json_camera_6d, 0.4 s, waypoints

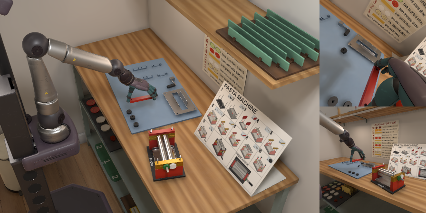R -90 -42 1828, 1 77 64, 95 -21 24, 96, tips 15 -16 121, 22 112 121, 4 111 123, -12 105 122, -28 103 103. Base. Camera 1290, -1 -76 -65
{"arm": {"position": [-0.090, -0.042, 1.828], "rotation": [-0.319, -0.605, 0.730, 0.948, -0.209, 0.240], "gripper": 0.096, "thumb": [0.015, -0.016, 0.121], "index": [0.022, 0.112, 0.121], "middle": [0.004, 0.111, 0.123], "ring": [-0.012, 0.105, 0.122], "little": [-0.028, 0.103, 0.103]}, "base": [0.000, 0.000, 0.000]}

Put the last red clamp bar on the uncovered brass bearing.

{"arm": {"position": [-0.053, 0.008, 1.722], "rotation": [-0.276, -0.605, 0.747, 0.961, -0.177, 0.211], "gripper": 0.096, "thumb": [0.015, -0.003, 0.125], "index": [0.021, 0.098, 0.125], "middle": [0.003, 0.106, 0.124], "ring": [-0.012, 0.105, 0.122], "little": [-0.028, 0.103, 0.103]}, "base": [0.000, 0.000, 0.000]}
